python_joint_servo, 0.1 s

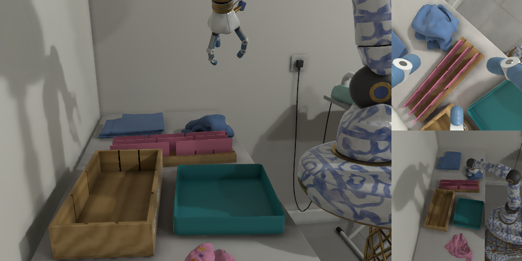R joints 15 6 -12 101 -31 68 -121, 384 -295 386, -10 -49 -86, -28 85 -45, 83, tips 0 -54 147, 41 24 147, -41 24 147. Torso joints 551. Base. Camera 525 791 504, -4 -95 -32, -100 5 -1
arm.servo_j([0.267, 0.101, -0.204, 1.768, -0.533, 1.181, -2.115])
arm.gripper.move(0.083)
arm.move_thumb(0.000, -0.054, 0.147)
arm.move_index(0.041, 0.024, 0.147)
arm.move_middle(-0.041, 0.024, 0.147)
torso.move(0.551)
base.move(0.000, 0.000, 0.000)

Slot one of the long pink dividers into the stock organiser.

arm.servo_j([0.292, 0.232, -0.202, 1.657, -0.468, 1.119, -2.144])
arm.gripper.move(0.065)
arm.move_thumb(0.000, -0.046, 0.147)
arm.move_index(0.030, 0.018, 0.147)
arm.move_middle(-0.030, 0.018, 0.147)
